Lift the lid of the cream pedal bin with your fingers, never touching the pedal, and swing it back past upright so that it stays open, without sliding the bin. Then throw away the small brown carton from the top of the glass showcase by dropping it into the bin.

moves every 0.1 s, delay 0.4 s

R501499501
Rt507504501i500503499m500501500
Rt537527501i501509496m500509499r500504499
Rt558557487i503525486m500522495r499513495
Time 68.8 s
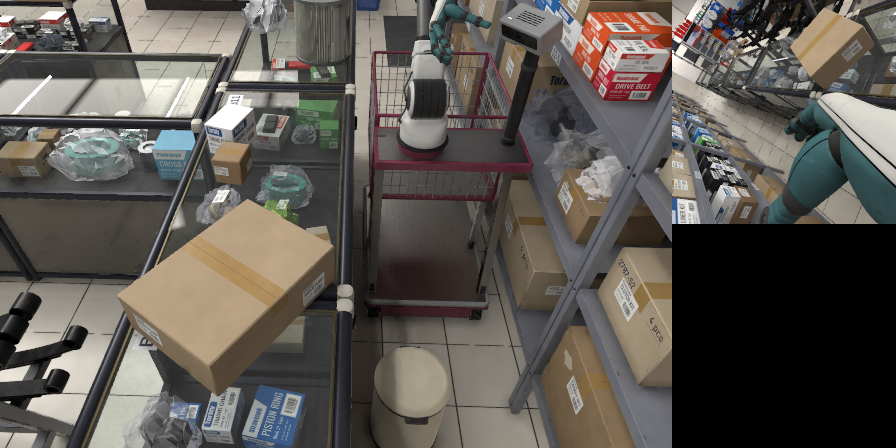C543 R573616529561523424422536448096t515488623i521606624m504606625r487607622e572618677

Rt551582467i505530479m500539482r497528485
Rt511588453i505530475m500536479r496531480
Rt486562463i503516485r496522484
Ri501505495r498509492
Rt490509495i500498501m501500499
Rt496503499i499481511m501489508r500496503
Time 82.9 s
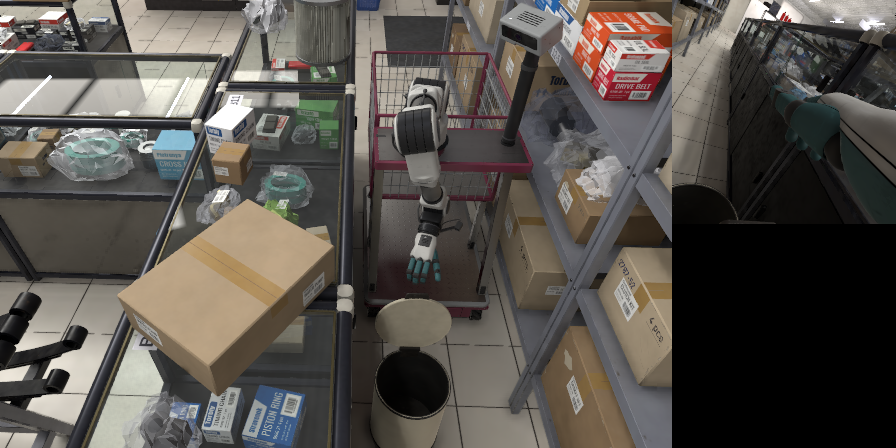C543 R561778488488589457457456421000t565596579i523580605m505584611r487578606e547660505

R490467502491518499500e507479507
R489466503492518499500e520471509
R489465503492518499500e527465512
R488464504492518499500e518467515
R487462504492519499500e505469517
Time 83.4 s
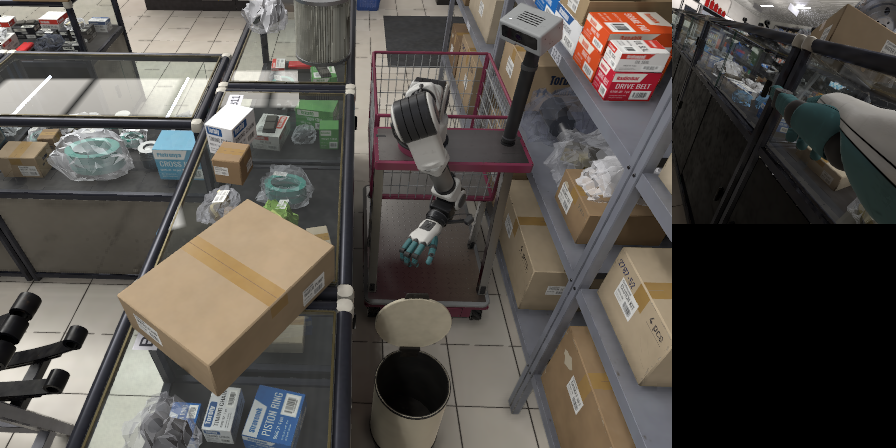C543 R556762488475583451433448447000t565596579i523580605m505584611r487578606e546651508

R485461505492519499500
R483461506492519499500
R481459507492518499500
R480458508492518499500e493468529
R478455509491519499500e492466533
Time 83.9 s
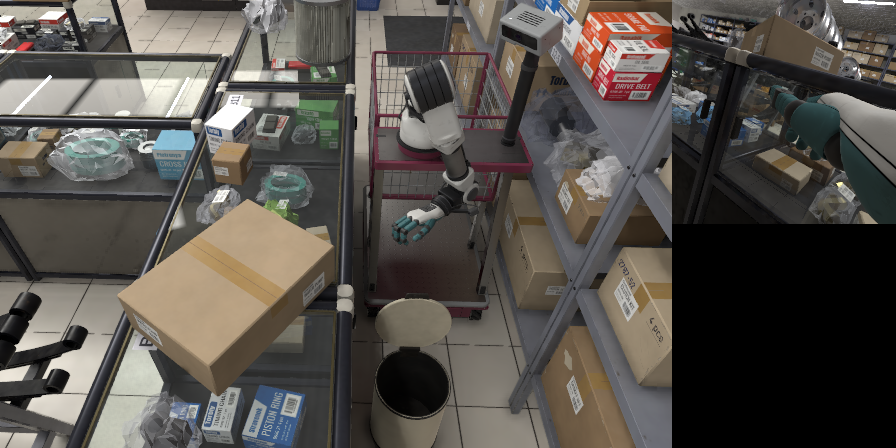C543 R548744490461577450419445479000t565596579i523580605m505584611r487578606e553634517

R476455509491519498500e494466537
R473454510492519498500e496466540
R471453512492518499500e498467543
R470453513492518499500e500470543
R468453513492518499500e502473543
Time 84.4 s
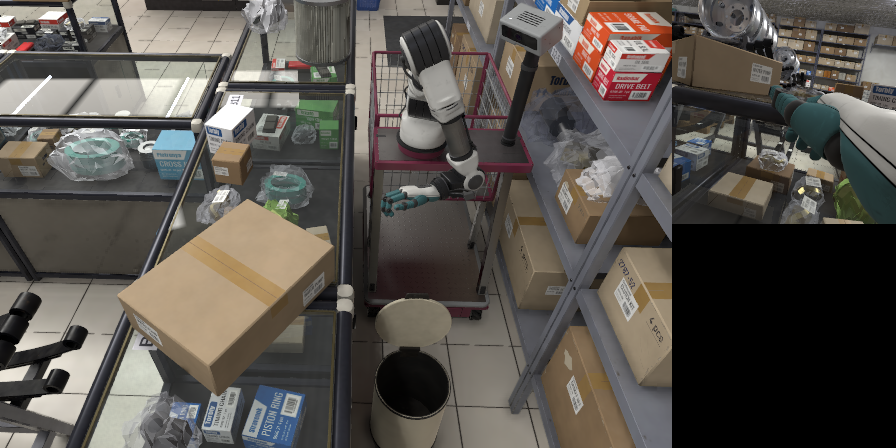C543 R538725493448571453416446511000t565596579i523580605m505584611r487578606e550620529

R466455514492518499500e503476542
R464456515492517499500e504480539
R463457515492517499500
R461459516493518499500
R460463516493518499500
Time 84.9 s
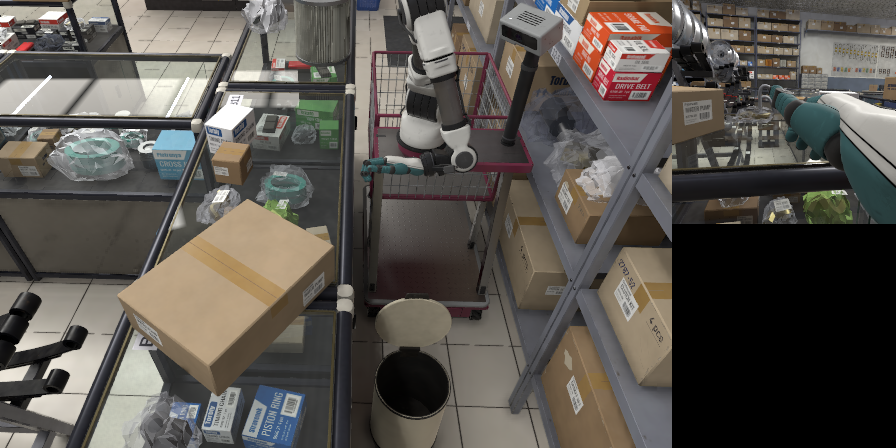C543 R520699500435567463425454548000t565596579i523580605m505584611r487578606e550601556

R457464517492518499500
R455467518492518499500
R454471518492518499500
R454475517492518499500
R454480517492518499500
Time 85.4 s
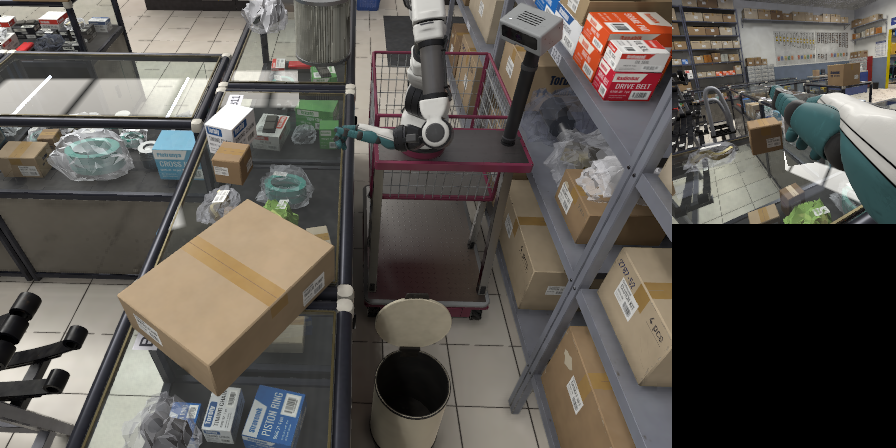C543 R499679508427565476444464574000t565596579i523580605m505584611r487578606e553594572

R454485517492518499500
R454490517492518499500e475507496
R454495516491518499500
R453500515491519499500
R456505514492518499500
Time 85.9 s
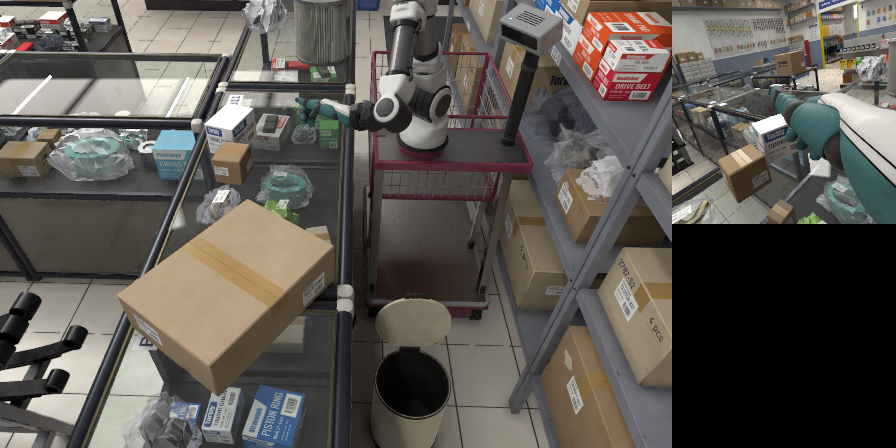C543 R474668518424565491470477593000t565596579i523580605m505584611r487578606e548594575

R456510514492518499500
R458516513492517499500
R461521511493516499500
R470521508495511499500
R481517505497506500500
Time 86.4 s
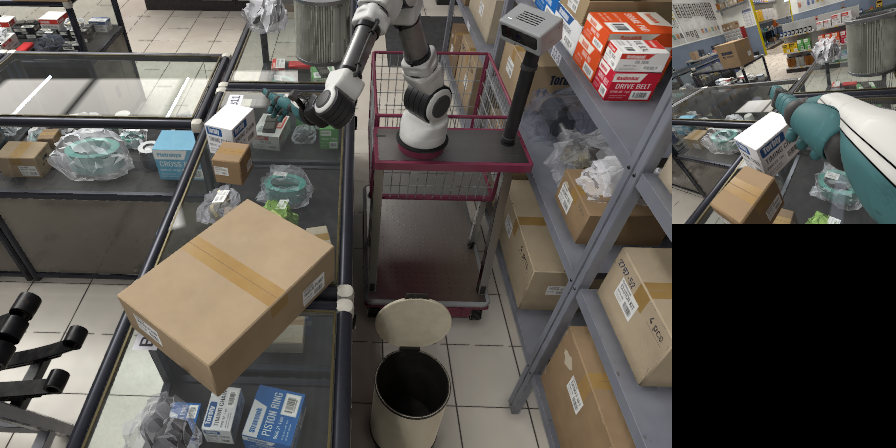C543 R450670526425566506502492600000t565596579i523580605m505584611r487578606e533601570

R493508503
R498502502
R501499501500500500500
hold
R502498501
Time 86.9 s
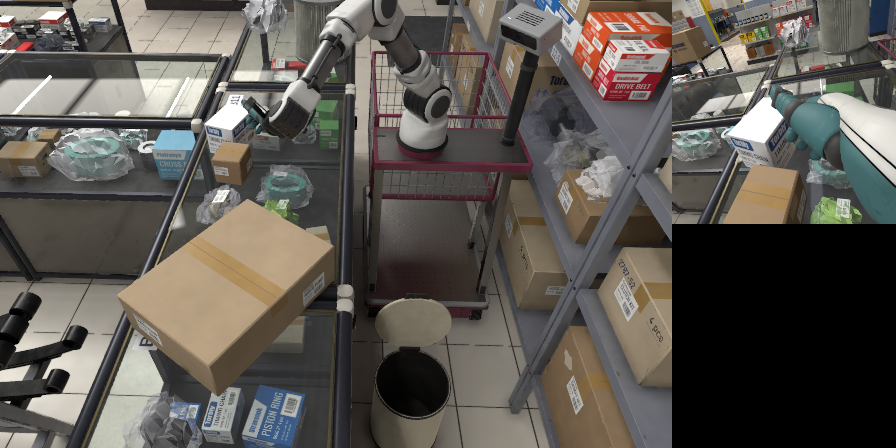C543 R436680529428568514519500598000t565596579i523580605m505584611r487578606e521608565

Rt507491506i500503506m500501501
Rt511463524i499511516m500503504r500504504
R501498501t495432540i498522518m500513511r500513511
Rt457411538i498519512m499516511r501522514
Rt446427522i499512504m499516509r501519510
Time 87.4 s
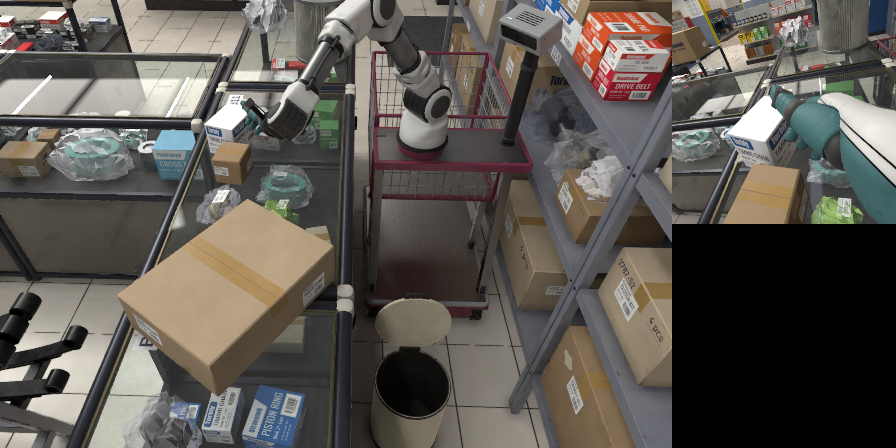C543 R436680529428568514519500598000t566594580i523581606m505584611r487578606e521609565

Rr501515504
Rt482480497i500501500m500505502
Rt490492498
R500499501
R497506501500501500500
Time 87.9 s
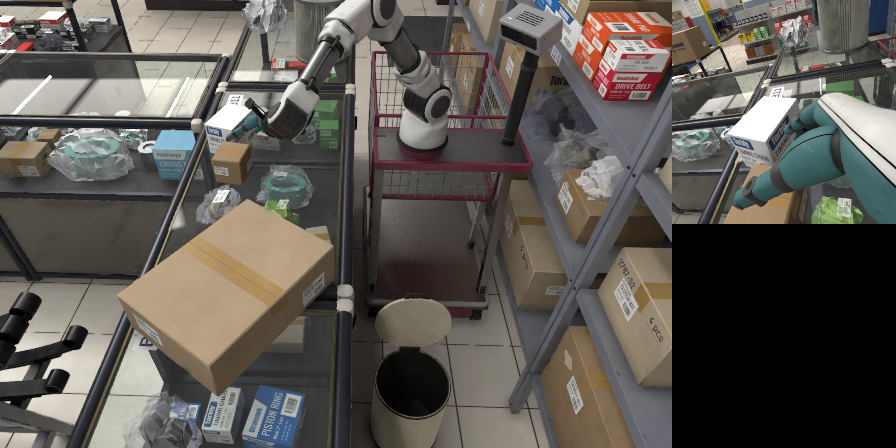C543 R436680529428568514519500598095t526496625i521605624m504605625r487603621e521609565

R493513501t498499500
R489520501500501500500e483513495
R487522502
R487521502499501500500
R490517502
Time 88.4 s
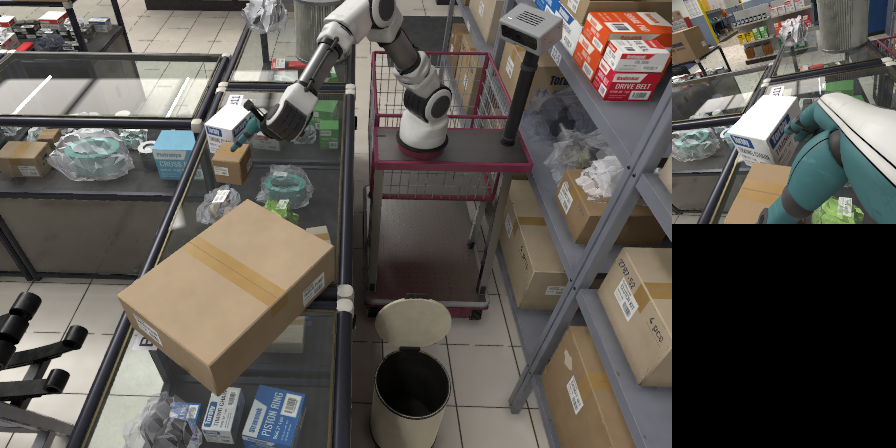C543 R435683529429568515520500598096t516488623i521606624m504607626r488607621e519610564

R492514503
R493513503
R494511502500500500500
R495509502
R497504502
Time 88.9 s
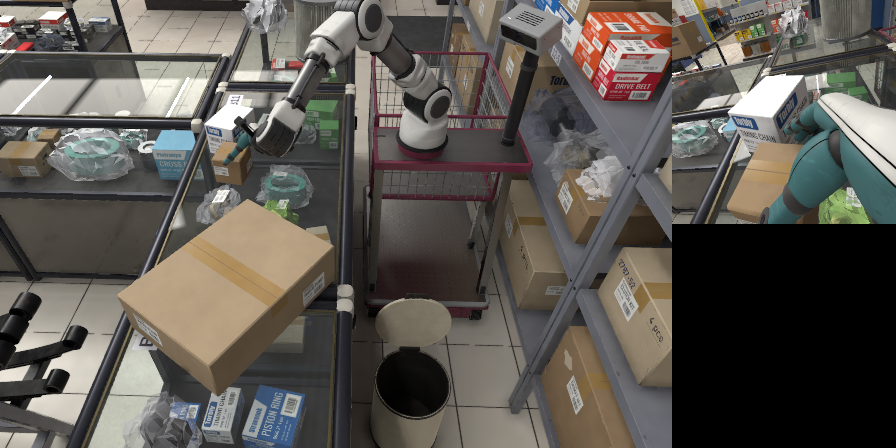C543 R428693530429568515521500598096t515488623i521606624m504607626r488607621e512616562

hold
hold
R501499501
hold
Rt500502501m500495500r500494500
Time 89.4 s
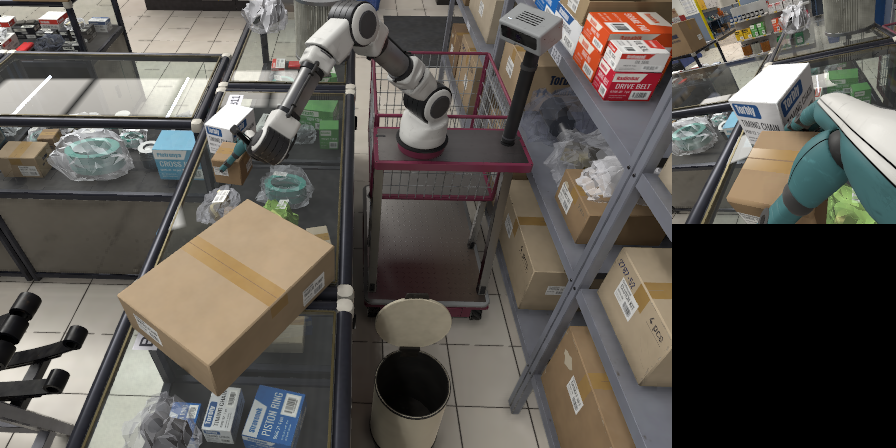C543 R426698530429568515521500598096t515487623i522607624m504607626r488607621e509619561

hold
Rt499501500r500494500
Rm500496500r500494500
Rm500496500r500494500
Rm500496500r500494500
R501498501m500496500r500499500
Rm500496500
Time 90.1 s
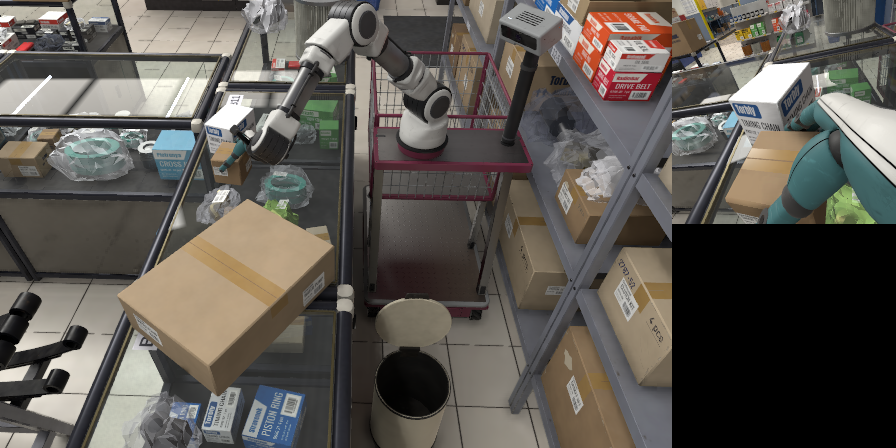C543 R426698530429568515521500598096t516488623i522606624m504601626r488599621e509619561

Rm500495500
Rt500511503i500497501m500499500r500499501
Rt500522504i499492502m500497500r500498501
Rt500531504i499487503m500494500r500497501
Rt500529503i499487503m500491500r500495500
Rt499525502m500489500r500494501
Rt499523502m500488500
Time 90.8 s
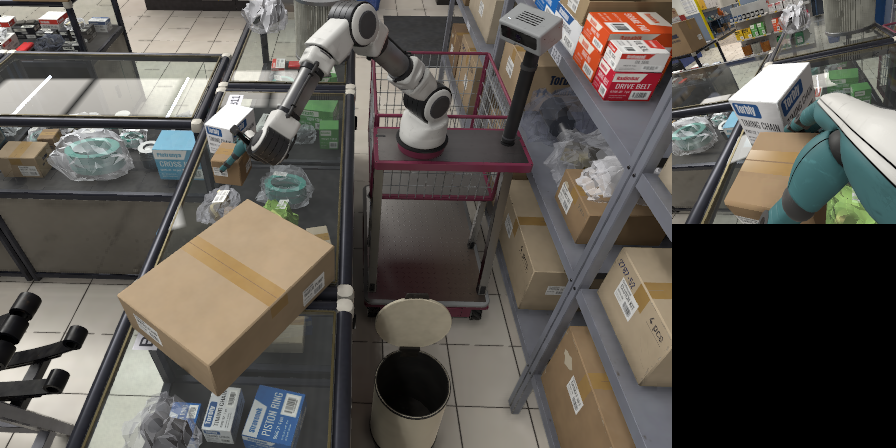C543 R426698530429568515521500598095t516491624i521604625m504597625r488597622e509619561

Ri500488503r500493501
Rt498522502r500494500
R502495501
R503488501
R506479500
R512471498500499500500
R521466496500498500500r501493501
R528465494500497501500
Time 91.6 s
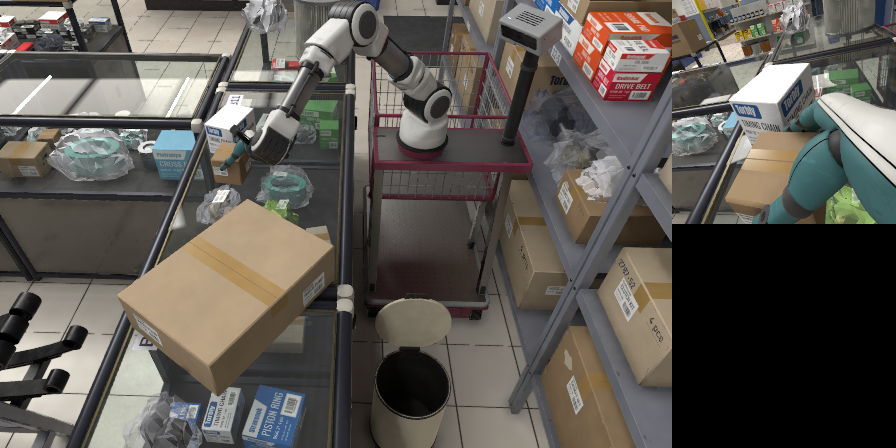C543 R426697530429568516521500598089t515496625i521602625m504596626r487597622e509619561

R530468493500496501500
R528475494500497500500
R521483496500498500500
R511491498
hold
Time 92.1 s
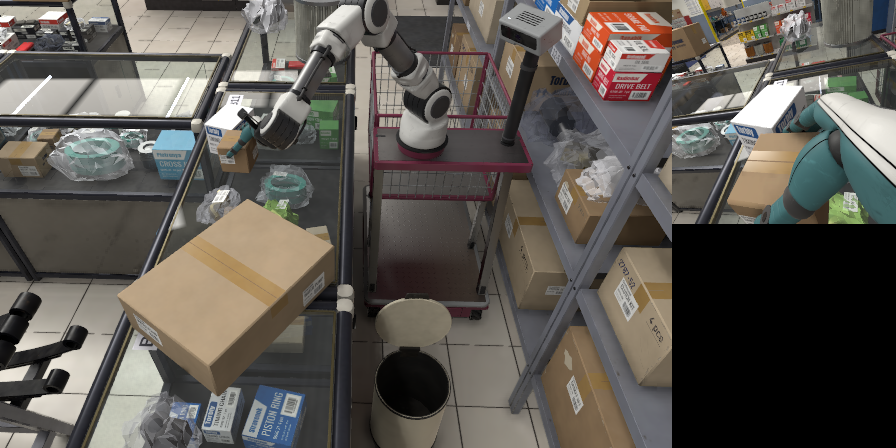C543 R435683528428568513518500598089t514496624i522602625m503596626r487597622e520609565

hold
Rt501522502i498488502r501494500
hold
hold
R502497502
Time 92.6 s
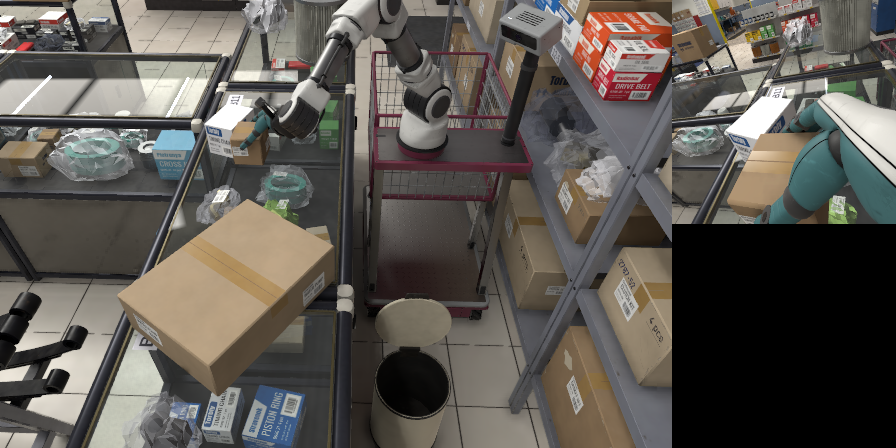C543 R441678526428568511515500599089t514496624i522602626m503596626r487597622e524607566

Ri499492502r501493501
hold
hold
R515490497499498500500
R530483492499497500500
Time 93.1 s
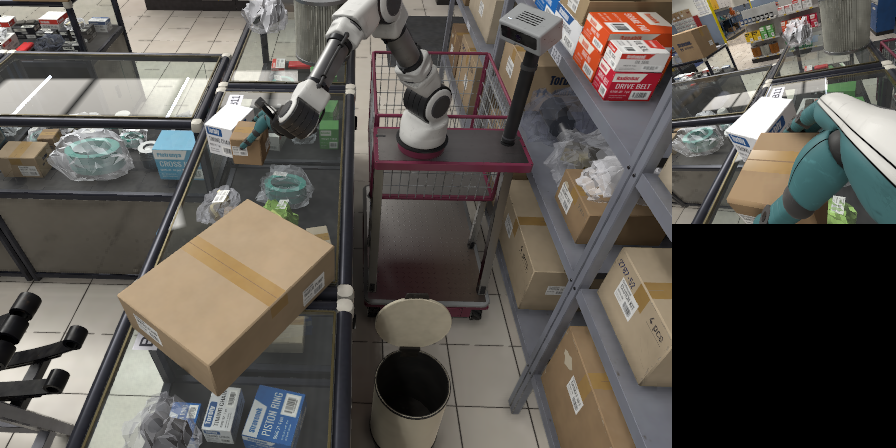C543 R442677526428568511515500599088t515496625i520600626m503596626r487597622e524606566

R545477488499495500500e523486508
R551480486500495500500
R554482485500495500500
R555487483500495500500
R557490482500494500500
R557495482500494500500t499521502i499489503m502489500
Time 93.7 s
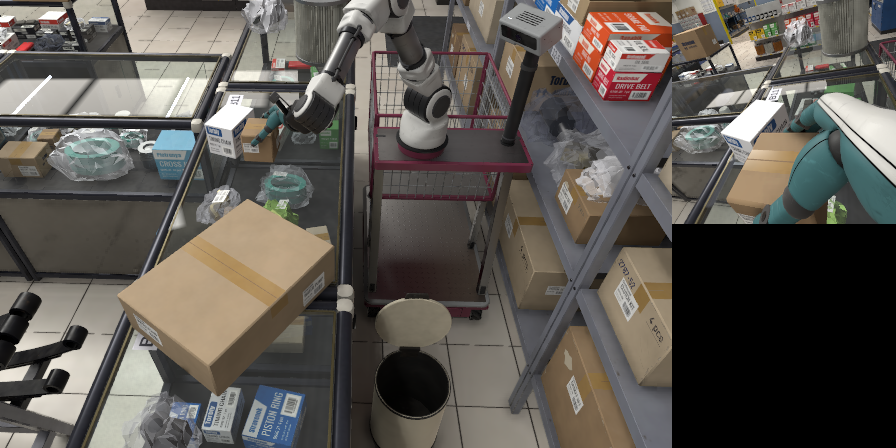C543 R454672522427568507510501599088t515496625i520601626m503596626r487597622e533601569

R557500481500495500500
R555503481500496500500
R554508479500495500500e507503487
R553512479499495500500e504505484
R552517479500495500500
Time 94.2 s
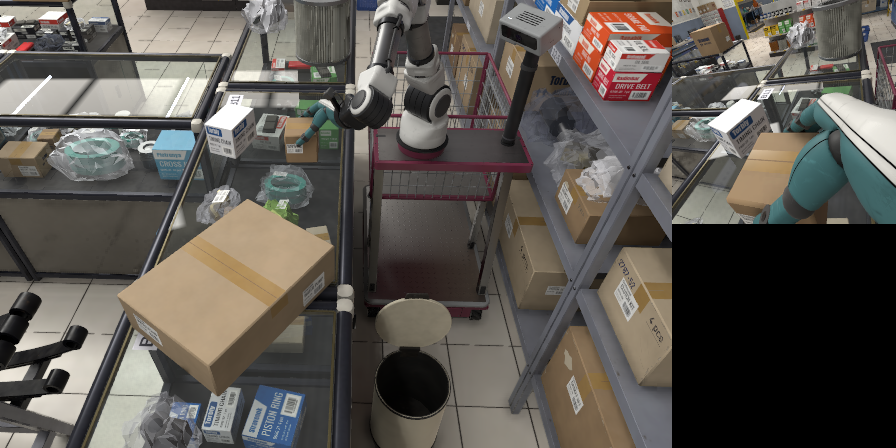C543 R480667513426568500501501600088t515496625i520601626m503596626r487597622e543597569

R551521478500496500500
R548525478500496500500
R544528478499496500500
R543533478500496500500
R541537478500496500500
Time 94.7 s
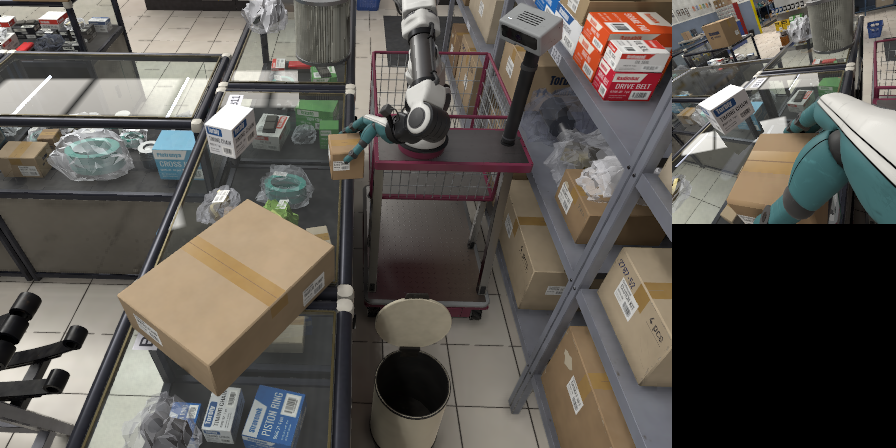C543 R510674501426567493492501600089t515496624i521602625m504596626r487596622e549600559

R537539479500496500500e502526460
R535541479499496500500
R531544479500497500500
R528545480500497500500
R525548480500496499500
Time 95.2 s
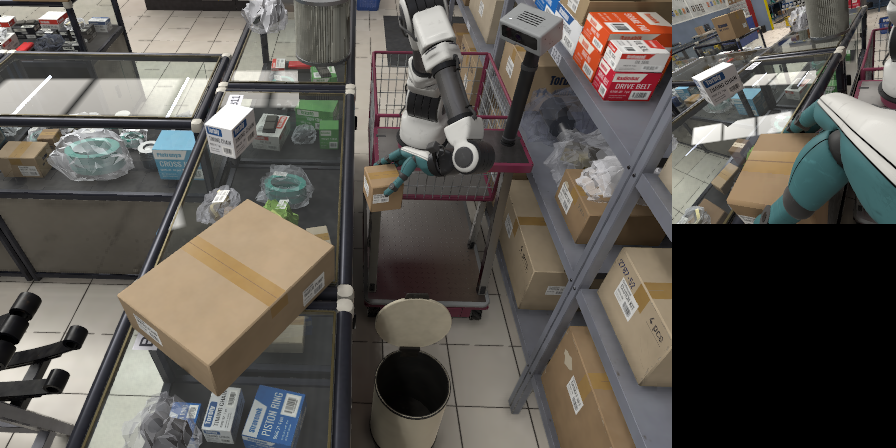C543 R529689490426567489486501599089t515496624i521602625m504596626r487596622e550607545

R522548482499496499500e507537466
R520550483499496500500
R518551483500496500500
R516551483500496500500
R513553484500496500500
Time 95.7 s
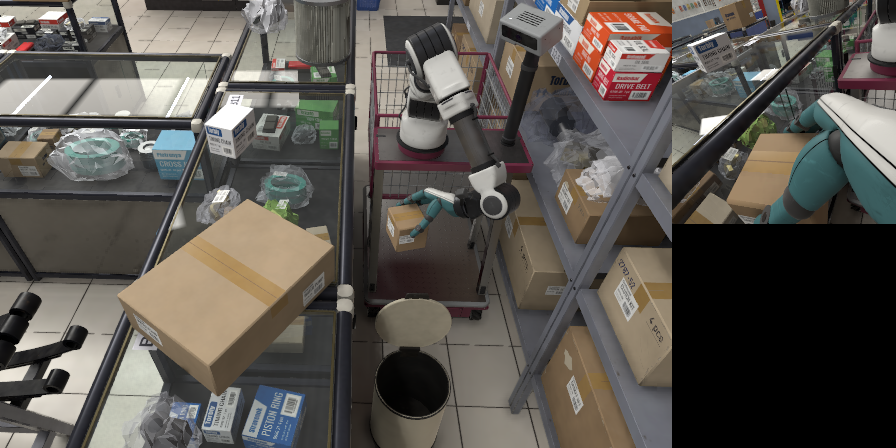C543 R545713478427567484480501598089t515496624i521602625m504596626r487596622e554623525

R511554484499495500500e510546475
R510554485499495500500
R508554486500495500500
R507553487500494500500
R505554487500493500500t500520502m500490500r502494500
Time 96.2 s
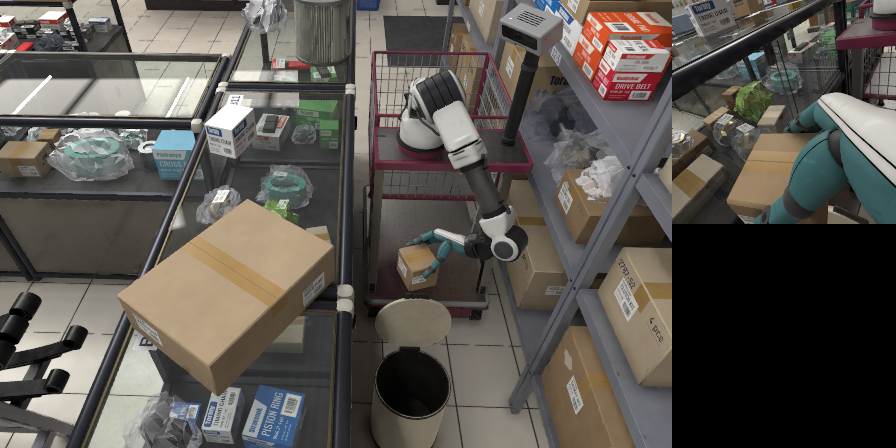C543 R554744468428566479472501596089t515496624i521602625m504596626r487596622e560649507

R504554488499493500500
R504555489499492500500e511548490
R503556490499491500500e511549493
R502556491500489500500e512548495
R502554492500488501500
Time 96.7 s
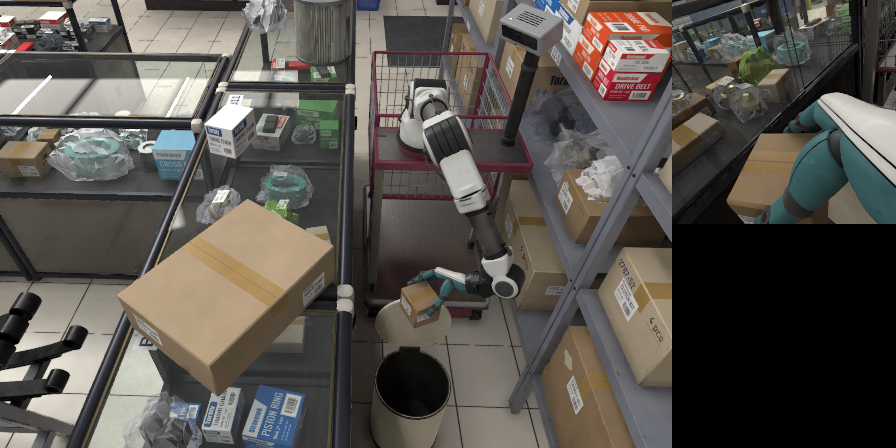C543 R557773460430566472463500593089t515496624i521602626m504596626r487596622e567673498

R503555493499488501500
R505556495499488500500
R505556497500488500500
R505556499500489500500
R504553500499492500500
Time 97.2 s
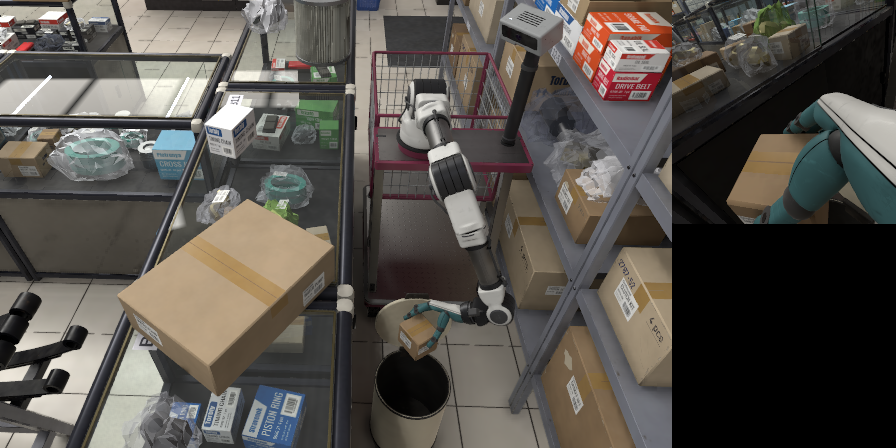C543 R558803454435565460447500585089t514495624i520601626m503596626r488596622e574698496

R503550500499495500500
R502539500500497500500
R501527501500498500500
R501511500i500489502r500494501
R501503501
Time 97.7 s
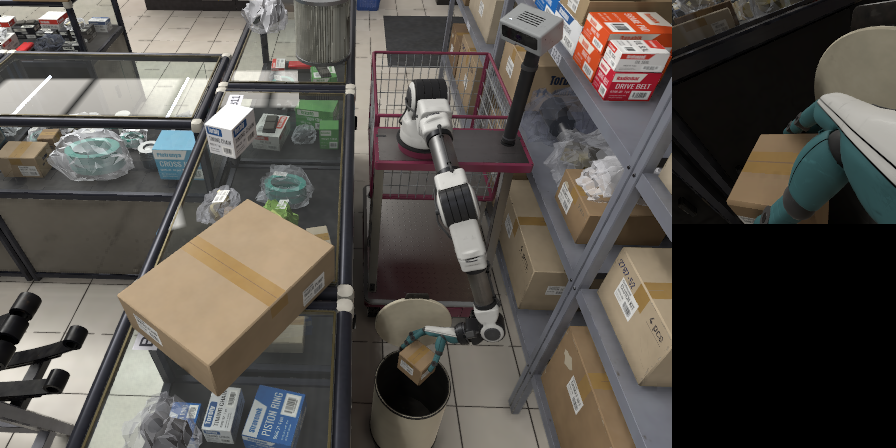C543 R560830452442564450434500575089t514495624i520601626m503596626r488596622e580719499

hold
Ri500492502
hold
hold
R500497500
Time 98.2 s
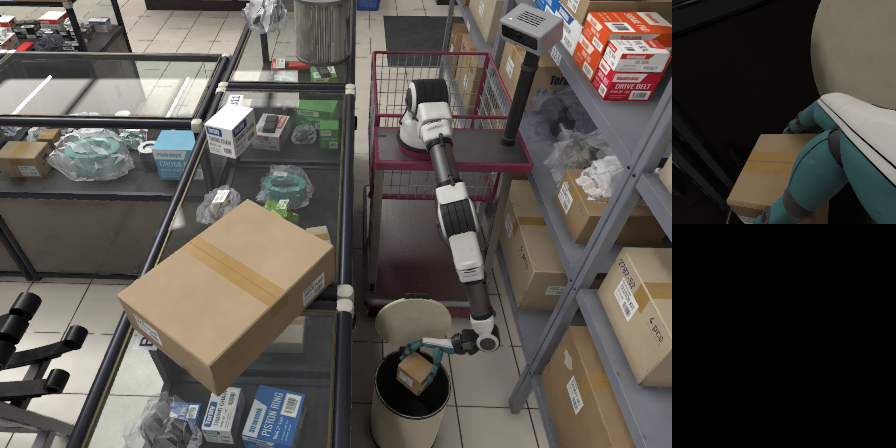C543 R561843452444564448432500573087t514496624i521599626m503596626r487596622e584733504

R500498499
hold
hold
hold
Rt500510502i499495501m501495500r500497500
Rt499500500i500499500m500499500r500500501
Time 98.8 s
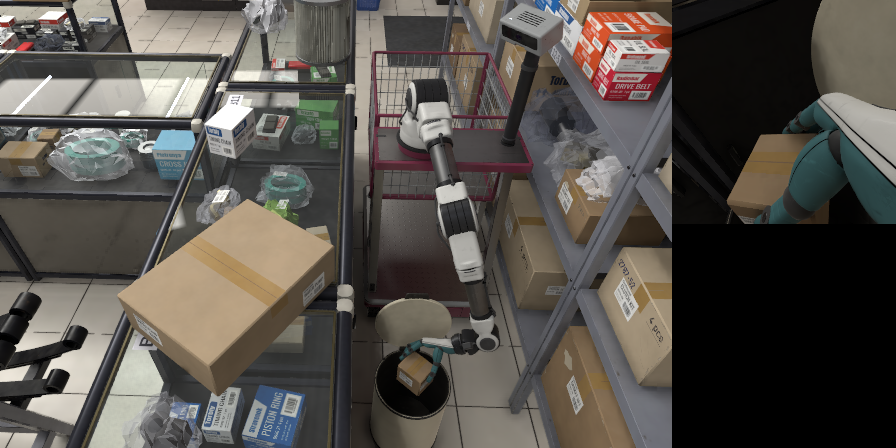C543 R560843452444564448432500573088t514496624i521601626m503596626r487596622e584733504

Rt500498500i500502499m500502500r500502500
Rt500497500i500504499m500504500r500504500
Rt501493499i500505499m500509500r500505500
Ri500503499r500508500
Rm501505499r500506499
Rm501502499
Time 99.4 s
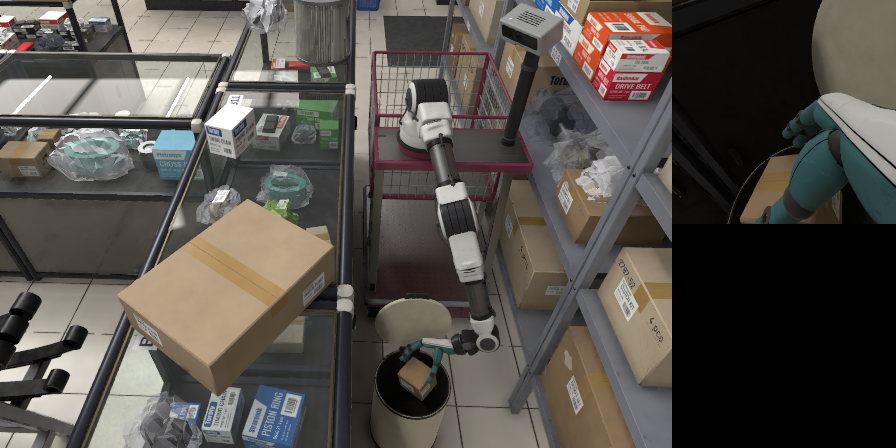C543 R561843452444564448432500573092t514493624i521602625m503598626r487598622e584733504

Ri500503499r500502499
hold
hold
hold
hold
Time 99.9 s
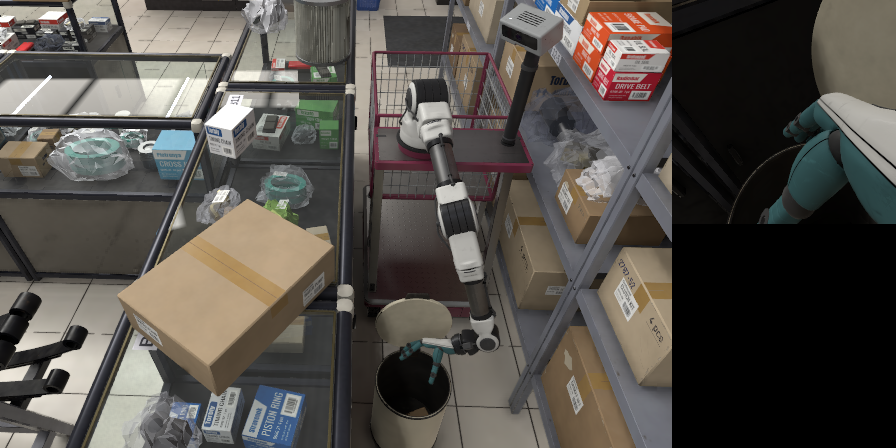C543 R561843452444564448432500573096t515488623i521602625m504606625r487606621e584733504

hold
R500494500
R500485500
R500473499
R500461497
R500453494
R499448490
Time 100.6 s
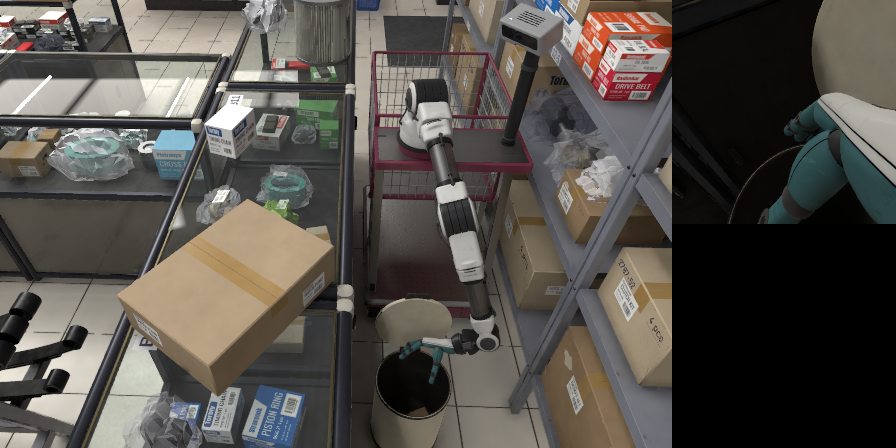C543 R560842452444564448432500573096t515488623i521604625m504606625r487607621e583732504

R499450488
R500452486
R500460488
R500470490
R499482494
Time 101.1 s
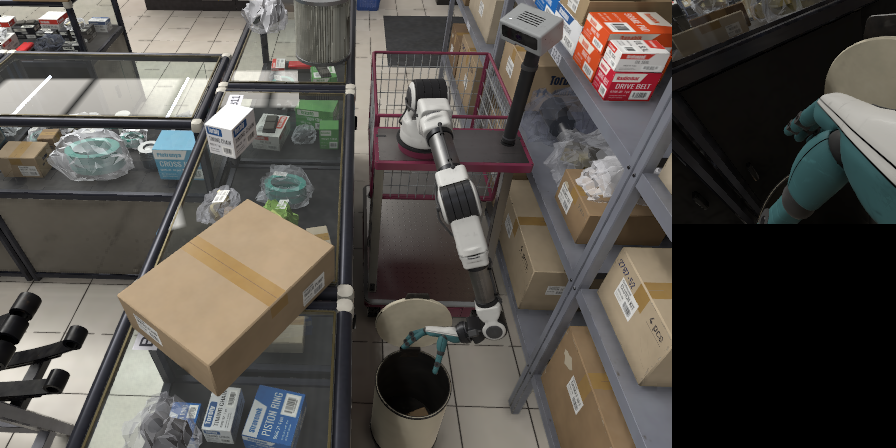C543 R560818448444564447432501573096t515488623i521604625m504606625r487607621e579708497

R500491497
hold
hold
hold
hold
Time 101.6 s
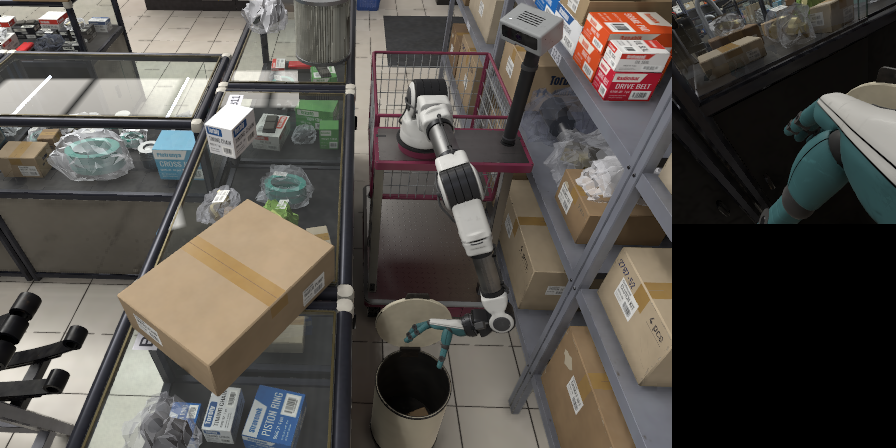C543 R560806443444564448432501573096t515488623i521604625m504606625r487607621e578698496

hold
hold
hold
hold
hold
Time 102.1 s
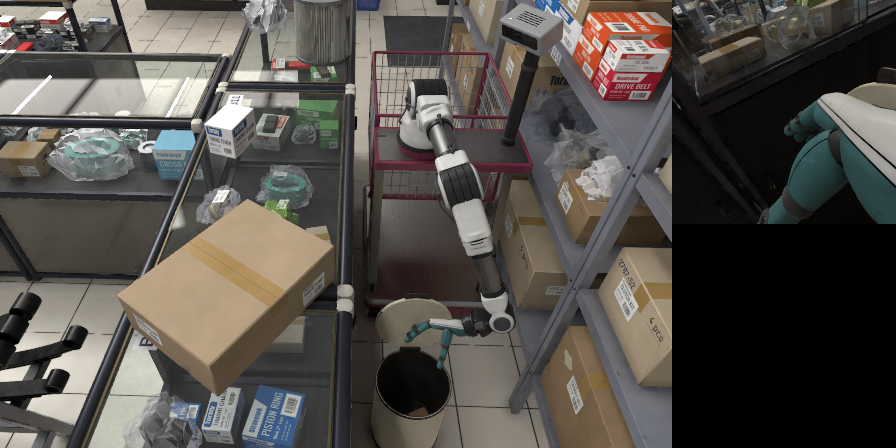C543 R560806443444564448432500573096t515488623i521604625m504606625r487607621e578698496

hold
hold
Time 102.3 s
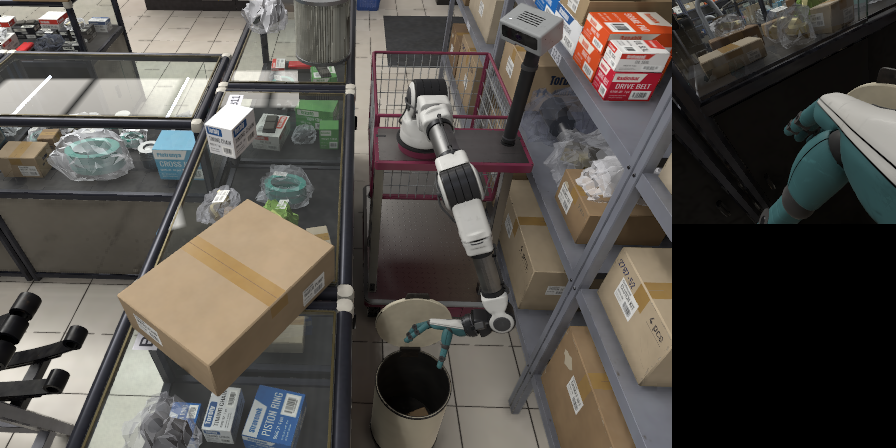C543 R560806443444564448432500573096t515488623i521604625m504606625r487607621e578698496

hold
hold
hold
hold
hold
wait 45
done
